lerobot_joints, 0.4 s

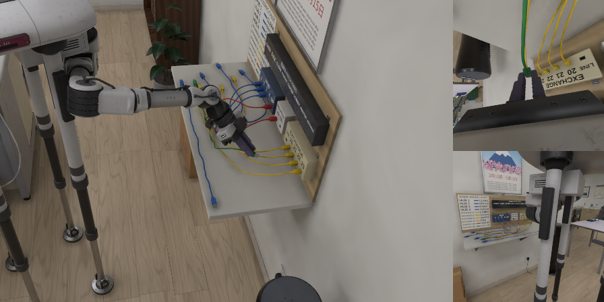R joints 115 108 -98 111 62 -53 70, 559 -537 955, 39 -59 -71, 84 54 1, 14. Torso joints 598. Base. Camera -211 -1331 1988, 47 55 -69, 81 -58 8
{"j1.pos": 114.8, "j2.pos": 108.2, "j3.pos": -97.6, "j4.pos": 110.5, "j5.pos": 62.1, "j6.pos": -52.6, "j7.pos": 69.6, "grip.pos": 13, "t1.pos": 597.6, "forward.pos": 0.0, "left.pos": 0.0, "turn_left.pos": 0.0}

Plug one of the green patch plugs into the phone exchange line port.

{"j1.pos": 112.3, "j2.pos": 106.6, "j3.pos": -98.1, "j4.pos": 106.2, "j5.pos": 70.8, "j6.pos": -42.1, "j7.pos": 49.4, "grip.pos": 0, "t1.pos": 597.6, "forward.pos": 0.0, "left.pos": 0.0, "turn_left.pos": 0.0}
